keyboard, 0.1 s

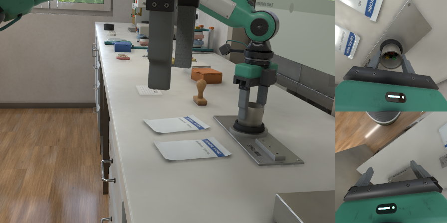R 10 80 419, 0 100 0, 23 0 97, 110. L 222 276 900, 0 100 -1, 76 1 65, 57. Camera 1234, 2 30 95, 100 -6 0

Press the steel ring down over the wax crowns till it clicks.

L> f1 z19
